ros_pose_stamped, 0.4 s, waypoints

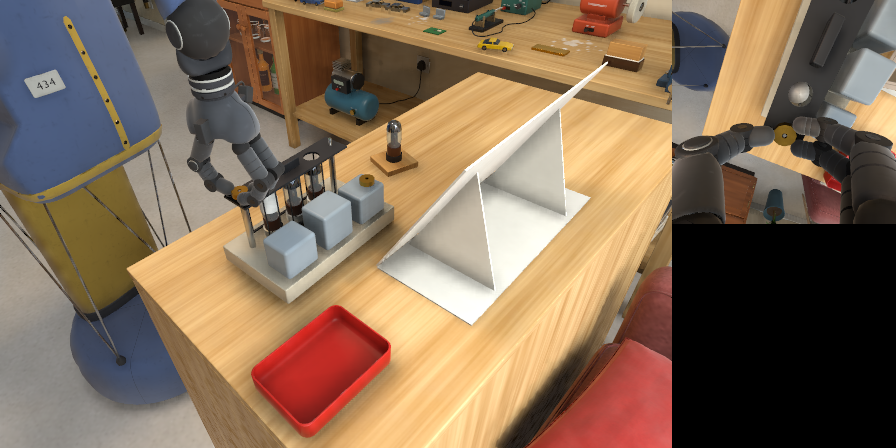R 712 -64 152, 0 0 -100, 98 18 0, 19, tips 0 -22 159, 15 19 160, -15 19 160. Camera 1226 -464 593, -48 60 -63, 81 58 -7
pose: {position: {x: 0.7121, y: -0.0637, z: 0.1516}, orientation: {x: -0.638, y: -0.770, z: 0.000, w: 0.001}}
gripper: {position: 0.0192}
thumb: {thumb_x: 0.0000, thumb_y: -0.0225, thumb_z: 0.1595}
index: {index_x: 0.0152, index_y: 0.0194, index_z: 0.1603}
middle: {middle_x: -0.0152, middle_y: 0.0191, middle_z: 0.1601}

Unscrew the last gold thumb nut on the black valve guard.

pose: {position: {x: 0.7135, y: -0.0638, z: 0.1509}, orientation: {x: -0.625, y: -0.781, z: 0.000, w: 0.000}}
gripper: {position: 0.0161}
thumb: {thumb_x: 0.0000, thumb_y: -0.0245, thumb_z: 0.1588}
index: {index_x: 0.0152, index_y: 0.0174, index_z: 0.1600}
middle: {middle_x: -0.0152, middle_y: 0.0113, middle_z: 0.1602}
